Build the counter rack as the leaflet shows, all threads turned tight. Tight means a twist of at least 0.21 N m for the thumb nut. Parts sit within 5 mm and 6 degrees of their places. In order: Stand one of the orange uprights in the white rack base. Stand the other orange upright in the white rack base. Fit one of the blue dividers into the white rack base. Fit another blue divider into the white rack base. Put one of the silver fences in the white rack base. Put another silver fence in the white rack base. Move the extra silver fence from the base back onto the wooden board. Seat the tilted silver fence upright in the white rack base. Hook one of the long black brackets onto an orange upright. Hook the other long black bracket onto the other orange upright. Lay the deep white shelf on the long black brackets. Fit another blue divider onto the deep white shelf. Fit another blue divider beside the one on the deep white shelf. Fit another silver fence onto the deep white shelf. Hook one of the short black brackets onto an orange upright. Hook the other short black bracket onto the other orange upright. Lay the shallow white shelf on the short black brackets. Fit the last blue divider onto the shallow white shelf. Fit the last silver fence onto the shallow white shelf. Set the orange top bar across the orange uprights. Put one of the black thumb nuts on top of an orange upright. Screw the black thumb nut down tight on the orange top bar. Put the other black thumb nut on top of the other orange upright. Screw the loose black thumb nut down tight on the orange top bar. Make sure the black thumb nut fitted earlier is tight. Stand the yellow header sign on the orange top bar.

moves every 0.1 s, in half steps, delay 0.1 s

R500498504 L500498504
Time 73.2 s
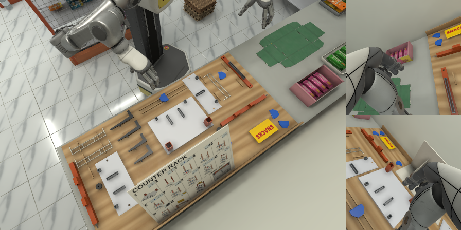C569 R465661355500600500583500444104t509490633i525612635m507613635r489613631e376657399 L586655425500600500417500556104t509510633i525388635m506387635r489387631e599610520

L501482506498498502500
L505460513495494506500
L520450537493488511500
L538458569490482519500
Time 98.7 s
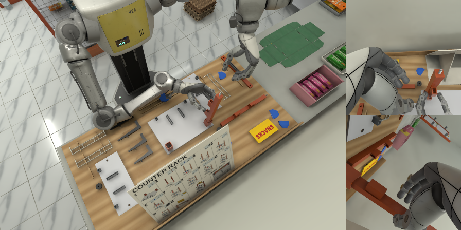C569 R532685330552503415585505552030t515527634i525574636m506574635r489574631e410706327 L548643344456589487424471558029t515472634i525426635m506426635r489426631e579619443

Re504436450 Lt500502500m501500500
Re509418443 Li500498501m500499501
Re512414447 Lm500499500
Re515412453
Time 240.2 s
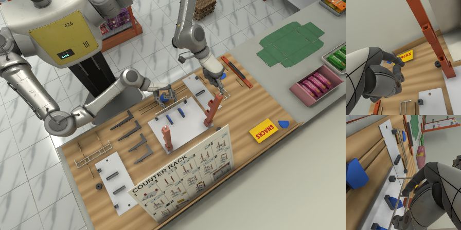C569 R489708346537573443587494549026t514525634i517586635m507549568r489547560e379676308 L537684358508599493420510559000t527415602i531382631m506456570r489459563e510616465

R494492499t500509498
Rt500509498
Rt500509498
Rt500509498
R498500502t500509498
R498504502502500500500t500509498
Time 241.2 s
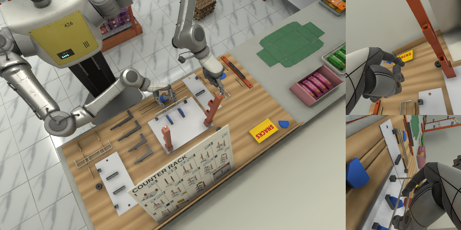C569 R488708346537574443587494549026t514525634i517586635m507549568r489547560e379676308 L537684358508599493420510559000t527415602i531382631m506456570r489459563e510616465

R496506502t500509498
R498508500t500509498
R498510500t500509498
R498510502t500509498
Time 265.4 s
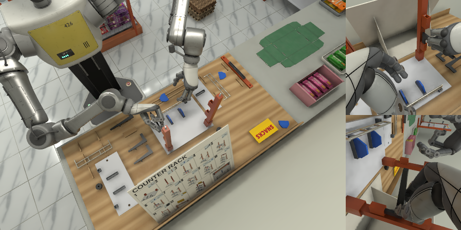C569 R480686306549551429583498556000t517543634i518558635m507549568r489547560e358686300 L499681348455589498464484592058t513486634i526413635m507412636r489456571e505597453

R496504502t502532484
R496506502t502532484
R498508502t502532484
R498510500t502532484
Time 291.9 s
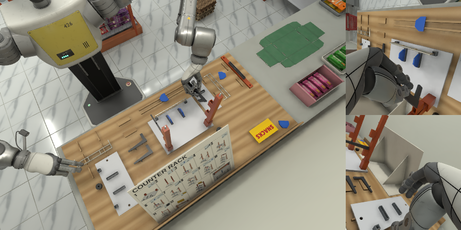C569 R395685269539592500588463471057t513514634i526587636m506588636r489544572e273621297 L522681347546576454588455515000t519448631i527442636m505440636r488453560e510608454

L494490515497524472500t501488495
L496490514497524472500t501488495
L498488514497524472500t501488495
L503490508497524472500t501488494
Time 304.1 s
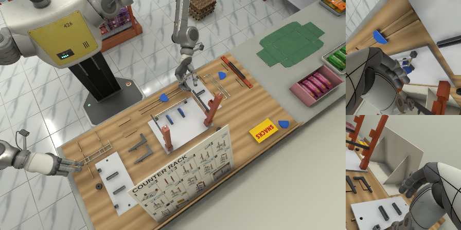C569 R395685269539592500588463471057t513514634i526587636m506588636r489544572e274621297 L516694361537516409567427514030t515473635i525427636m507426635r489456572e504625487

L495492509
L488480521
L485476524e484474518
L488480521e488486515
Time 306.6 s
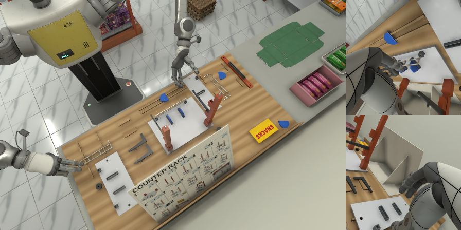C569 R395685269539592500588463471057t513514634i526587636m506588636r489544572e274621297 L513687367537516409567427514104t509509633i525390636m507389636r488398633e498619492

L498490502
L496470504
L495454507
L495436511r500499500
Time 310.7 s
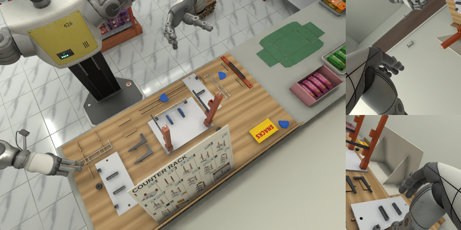C569 R395685269539592500588463471057t513514634i526587636m506588636r489544572e274621297 L511609355545497411589506545104t509510633i525388635m507387636r489387631e503637492

L516464464484494549500
L515472459489496547500
L511478455493496547500
L506486450499496546500
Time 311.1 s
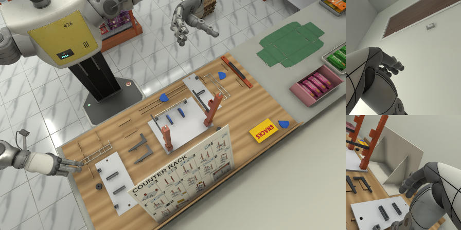C569 R395685269539592500588463471057t513514634i526587636m506588636r489544572e274621297 L515603346548506413579540546104t509510633i525388635m507387636r489387631e508641483

L500494448503496545500e520490446
L496500447507498543500e519490444
L488512446511498542500
L484514448514498538500
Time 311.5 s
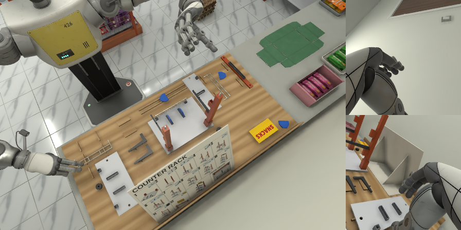C569 R395685269539592500588463471057t513514634i526587636m506588636r489544572e274621297 L515603334545525414561562550104t509510633i525388635m507387636r489387631e512639472

L478516449516498534500
L473520455519498530500
L468522460521498527500
L468524466523498525500
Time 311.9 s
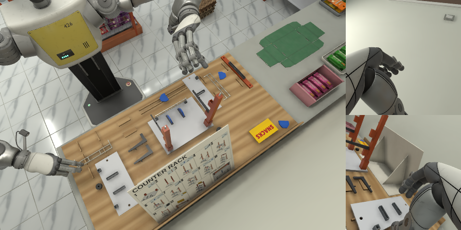C569 R395685269539592500588463470057t513514634i526587636m506588636r489544572e273621297 L511608325539543419546568558104t509510633i525388635m507387636r489387631e514633462

L467524470522498521500
L467524476520500518500e502474464
L470522482520500514500e499468470
L473518487519498512500e497466472
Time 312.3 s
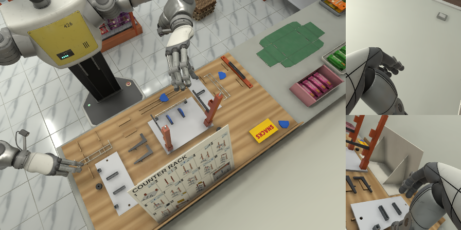C569 R395685269539592500588463470057t513514634i526587636m506588636r489544572e273621297 L504615317530563429533563570104t509510633i525388635m507387636r489387631e515627454

L475518491517498510500e497472473
L478514496515498508500e498480480
L484510498513498506500e498482482
L488508499509498505500e498486484
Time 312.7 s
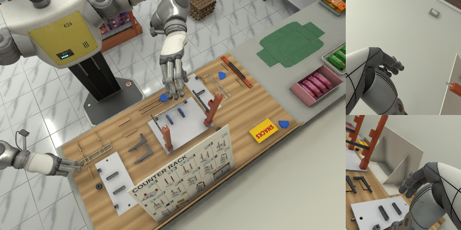C569 R395685269539592500588463470057t513514634i526587636m506588636r489544572e273621297 L499619316527572437529557577104t509510633i525388635m507387636r489387631e514621449

L492506501506500503500
hold
hold
hold
hold
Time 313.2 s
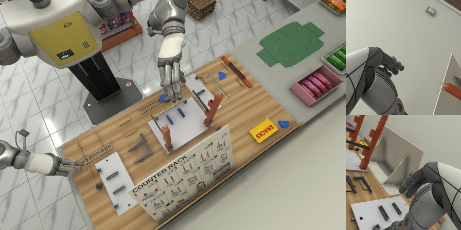C569 R395685269539592500588463471057t513514634i526587636m506588636r489544572e273621297 L498620315526576440527554580104t509510633i525388635m507387636r489387631e514619448

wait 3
R498478502498504500500 L492480497502498500500t501494501i500505501m500503500r500503500
R498454500494510497500 L483468488504496502500i500506501m500505500r500505500
R493436491492516497500 L463494470505492507500r500505500
R488430479490520497500 L445532453509486509500t500498501i500501500m499500500
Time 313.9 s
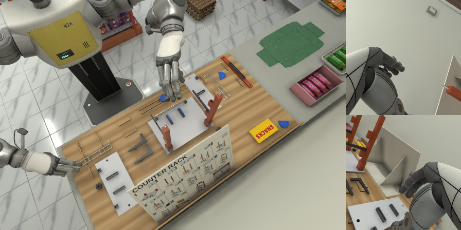C569 R395681268540592497587461468057t513514634i526587636m506588636r489544572e273617299 L496617314526577442526553581098t509505634i525392636m507390635r489389631e514617445

R482432460488520497500 L438558445511484511500t500493501i500503500m500501500
R480442449490520497500 L438566445513484512500t499500500i500499500m499500500r500501500e495524401
R478454449490520497500 L438570445513484512500t500496500i500501500m500502500e489524400
R481462458492516499500 L438568447511482511500t499504499i500498500m500502500e483526399
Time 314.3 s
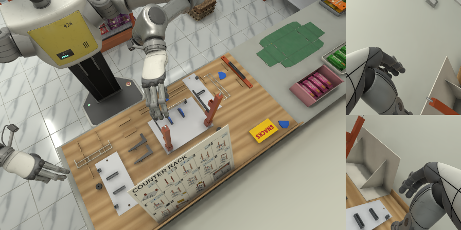C569 R392669262541590486581457460057t513514634i526587636m506588636r489544572e272607303 L486626305525583450514548586092t510501635i525395636m506391635r489392631e514622427

R486472468494512499500 L439572449511482511500
R491478477494508499500 L441572449513484512500
R495488487 L441572449513484512500
R498494498 L439572449513484512500
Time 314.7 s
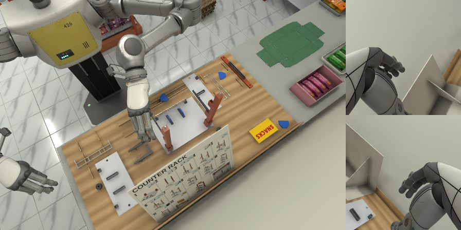C569 R388662252540589477576454454057t513514634i526587636m506588636r489544572e271603306 L472643292523590462497539592095t510504634i525393636m506393635r489393631e509627406

L441572449513484512500
L443572449511484511500e453528416
L443570449511482511500
L441570449511482511500
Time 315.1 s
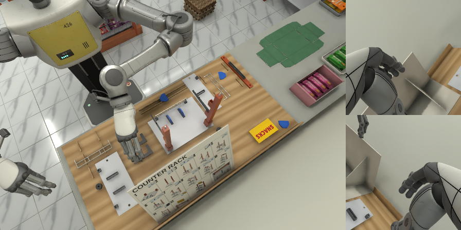C569 R388661251540589476576454454057t513514634i526587636m506588636r489544572e271603306 L459660281519595474482529594095t510504634i525393636m506393635r489393631e501634388

L441574449513484512500
L443572449513484512500
L445572449511484511500
L445572449511484511500e426536439
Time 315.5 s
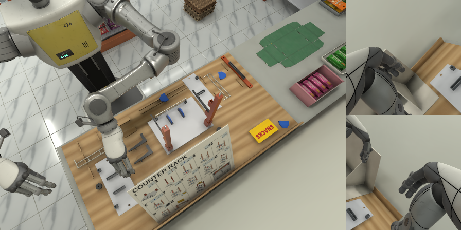C569 R388661251540589476576454454057t513514634i526587636m506588636r489544572e271603306 L446675270513598486468518593095t510504634i525393636m506393635r489393631e487641371

L445574451511484511500e422534443
L447574452511484511500e416534444
L451574456511484511500e417538454
L458572461509484511500e420534461
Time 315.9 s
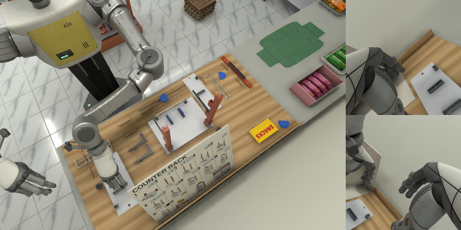C569 R388661251540589476576454454057t513514634i526587636m506588636r489544572e271603306 L436690260507600495458507590095t510504634i525393636m506393635r489393631e471648359

L469566470507488509500
L482556482503492506500
L493542493502496504500
L500530500
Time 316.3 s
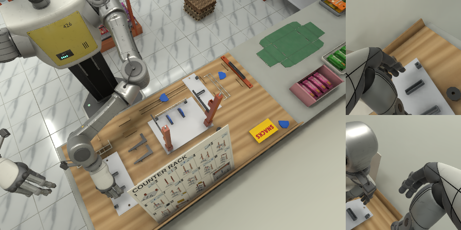C569 R388661251540589476576454454057t513514634i526587636m506588636r489544572e271603306 L426707252499600503448497585095t510504634i525393636m506393635r489393631e457654353

L500516504
hold
hold
hold
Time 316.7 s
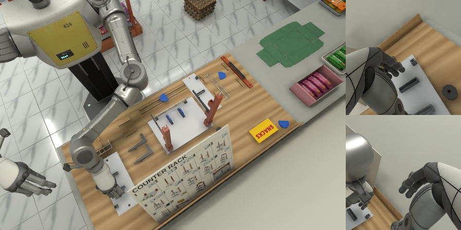C569 R388661251540589476576454454057t513514634i526587636m506588636r489544572e271603306 L426711252498600504448496585095t510504634i525393636m506393635r489393631e456657353

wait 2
R502496504 L502496502
R503496506
hold
L502498504
hold
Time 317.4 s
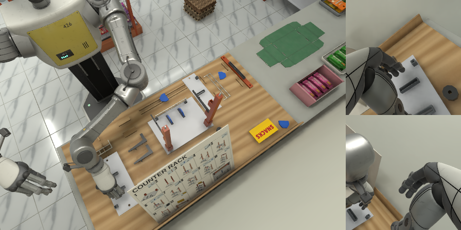C569 R388661251540589476576454454057t513514634i526587636m506588636r489544572e271602306 L426711252498600503448496585095t510504634i525393636m506393635r489393631e456657353

hold
L502514504498498500500
L501530506496498500500
L501540506
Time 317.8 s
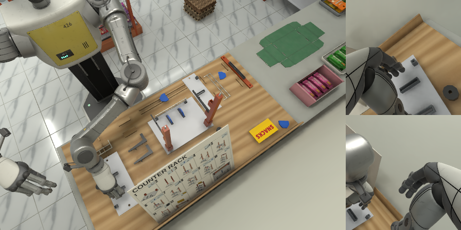C569 R388661251540589476576454454057t513514634i526587636m506588636r489544572e271602306 L426711252498600503447496585095t510504634i525393636m506393635r489393631e456658353

L503540506
L502530504
L502518504
L500508504
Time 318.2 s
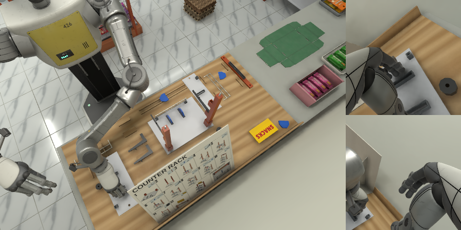C569 R389661251540589476576454454057t513514634i526587636m506588636r489544572e271602306 L427720253499600502447498585095t510504634i525393636m506393635r489393631e456663354

hold
hold
hold
hold
L502500502
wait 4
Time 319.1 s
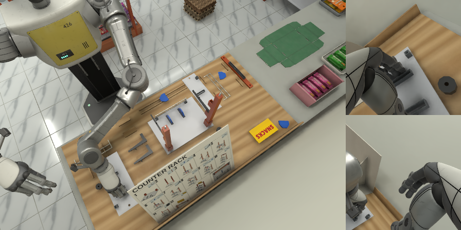C569 R388661252540589476576454454057t513514634i526587636m506588636r489544572e271602306 L427722253499600502447498585095t510504634i525393636m506393635r489393631e456664354

L500498504t500499500m500502500r500502500
Lt501496500i500503500m500505500r500506500
hold
Lt501496500i500503499m500505500r500506500
Lt501496500i500503499m500505500r500506500
Lt501496500i500504500m500505500r500506500
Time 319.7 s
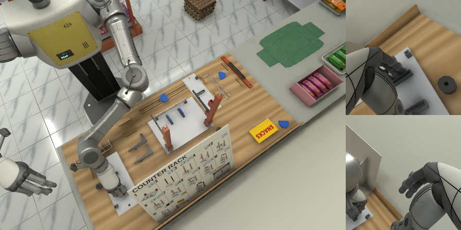C569 R388661251540589476576454454057t513514634i526587636m506588636r489544572e271602306 L427722253499600502447498585088t510500634i525396636m506397635r489398631e456664354

Lt501495500i500506500m500505500r500501500
Lt500501500i500506500m500505500
Li500505500m500500501
Lt501486501i500505501m500503500r500502500
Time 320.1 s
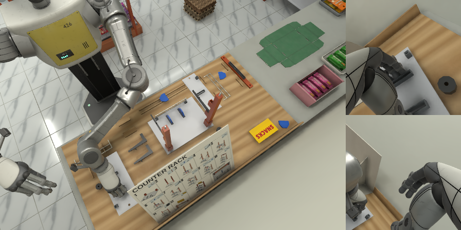C569 R388661251540589476576454454057t513514634i526587636m506588636r489544572e271602306 L427722253499600502447498585082t511499634i525402635m506401635r489401631e456664354

Lt502470499i499511501m500506500r500504500
Lt503459496i499518500m500510499r500506500
Lt502462496i499519500m500511499
Lt502463496i499520500m500512499r500506500
Lt502463496i499520499
Lt502463496r500507500
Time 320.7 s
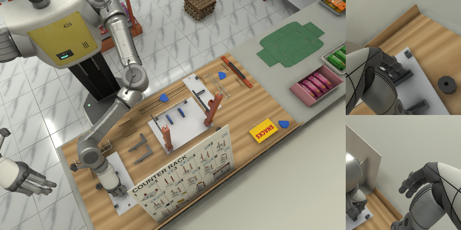C569 R388661251540589476576454454057t513514634i526587636m506588636r489544572e271602306 L427722253499600502447498585078t511496634i525402636m506402635r489402631e456664354

Lt502463496
L500496504t502463496
L501472506t502463496e502482496
L501446512t502463496e514470500
L505426531498502500500t502463496e537464508
L506424551498508500500t502463495r500504500e556466519
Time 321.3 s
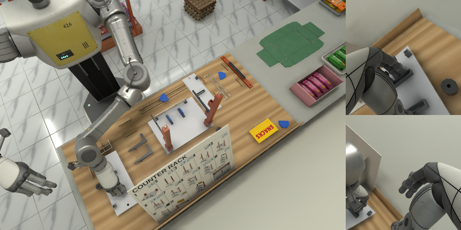C569 R389661251540589476576454454057t513514634i526587636m506588636r489544572e271602306 L427715254498600502447498585078t511496634i525402635m507401636r489407631e458661354

L511432562500518500500t502463495i498521499r500500501
L509446565502528500500t502463495
L510450570502534500500t502463495r500502500
L509448578500538500500t502464495m500513498r500503500
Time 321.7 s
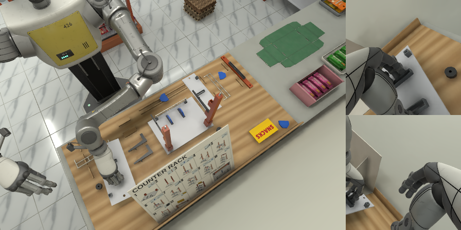C569 R389661252540589476576454454057t513514634i526587636m506588636r489544572e271602306 L428702267499600501460499592078t511495634i525402635m507401636r489407631e472655360

L511448582500538500500t502464495
L513450584500540500500t502464495r500502500e568474558
L515452584502540502500t502463496e565470562
L519454585502540502500t502463496e561470563
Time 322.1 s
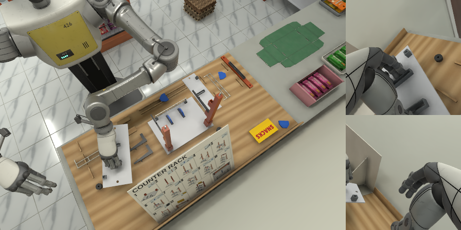C569 R389661252540589476576454454057t513514634i526587636m506588636r489544572e271602306 L431692283500600500487500599078t511496634i525402635m507401636r489407631e488650372

L523456583502540500500t502463496e559470569
L529456582500540500500t502463496r500501500e556468575
L533460582500540500500t502463496
L539464583500540500500t502463496
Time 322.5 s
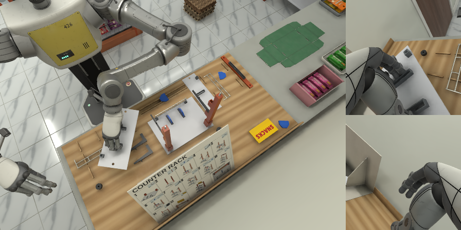C569 R389661251540589476576454454057t513514634i526587636m506588636r489544572e271603306 L436684300500600499516501599078t511496634i525402635m507401635r489407631e501644387

L543466579502540502500t502463496
L550468576502540502500t502463496
L556472573500540500500t502463496
L560476571500538500500t502463496
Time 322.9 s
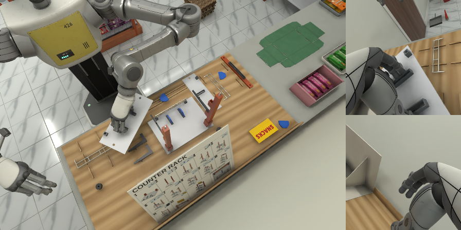C569 R389661252540589476576454454057t513514634i526587636m506588636r489544572e271603306 L445678316499600499544501590078t511496634i525402635m507401635r489407631e510638406

L565480568500538500500t502463496
L567482566500540502500t502463496
L571486562500540502500t502463496
L574486557500538500500t502463496
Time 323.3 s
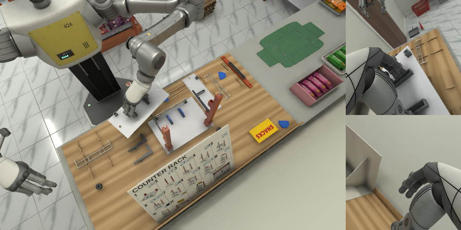C569 R389661252540589476576454454057t513514634i526587636m506588636r489544572e271603306 L459674330499600499567502574078t511496634i525402635m507401636r489407631e515634425

L569490548500534500500t502463495m499513498
L564494538502530500500t501463495r501501500e503500528
L575502529502520500500t501463496e501500522
L588510520500510500500t501463496e501506522
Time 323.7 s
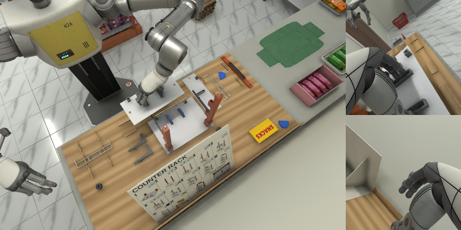C569 R389661252540589476576454454057t513514634i526587636m506588636r489544572e271603306 L473673339499600499583502556078t511496634i525402635m506401635r489407631e516634435

L594520503t501463496e502518504
L591524482t501463496e501518476
L572524466502500498500t501463496
L553520460t501463496
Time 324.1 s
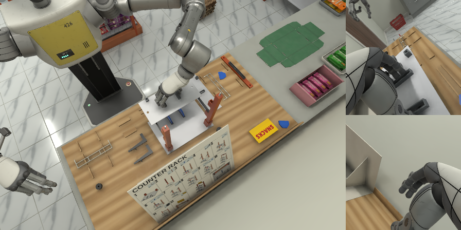C569 R389661252540589476576454454057t513514634i526587636m506588636r489544572e271603306 L493678338498600499584503554078t511496634i525402635m506401635r489407631e517636437

L532512463t501463496
L519506474t501463496
L508500487t501463496
Lt501463496
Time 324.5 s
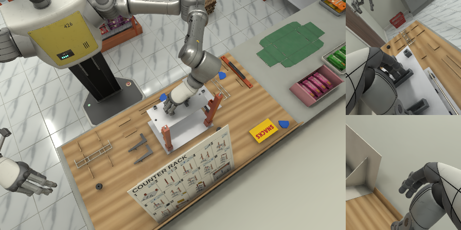C569 R389661252540589476576454454057t513514634i526587636m506588636r489544572e271603306 L499682331498600500584502554078t511496634i525402635m506401635r489407631e516639429

Lt501463496
Lt501463496
Lt501463496
Lt501463496
L498498500t501463496
L496498500t501463496
Lt501463496
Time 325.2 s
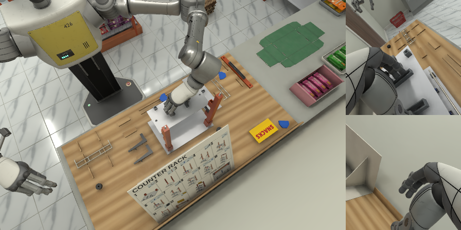C569 R389661252540589476576454454057t513514634i526587636m506588636r489544572e271603306 L499682331499600499584501554078t511496634i525402635m506401635r489407631e516640428

Lt501463496
Lt501463496
Lt501463496
L498496504494500497500t501463496
L498494504489500495500t501463496
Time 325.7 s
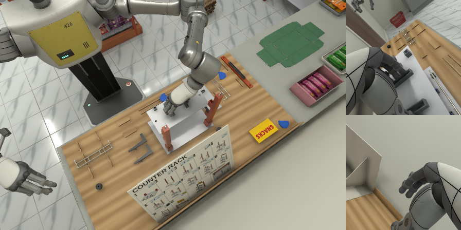C569 R389661252540589476576454454057t513514634i526587636m506588636r489544572e271603306 L499682331499600499584502554078t511496634i525402635m506401635r489407631e516640428

L497494506485500492500t501463496
L497494506483500490500t501463496
L497496506487500492500t501463496r500501501
L498496504t501463496
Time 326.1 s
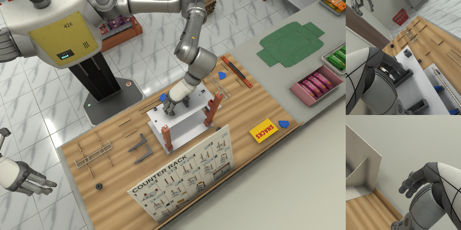C569 R389661252540589476576454454057t513514634i526587636m506588636r489544572e271603306 L499681331504599490584502553078t511496634i525402635m506401635r489407631e517640433

Lt501463496
Lt501463496
Lt501463496
L498498502498500500500t501463496r500501500
L498502502t501463496
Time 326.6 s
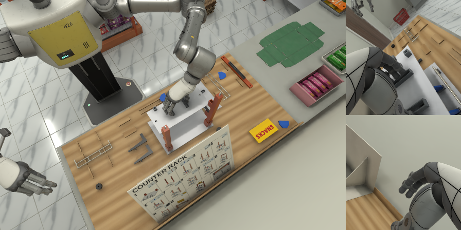C569 R389661252540589476576454454057t513514634i526587636m506588636r489544572e271603306 L499682331505599487584503553078t511496634i525402635m506402635r489407632e517640435

L500506502498502498500t501463496
L500508502498502498500t501463496
L498508502t501463496
L498508502t501463496
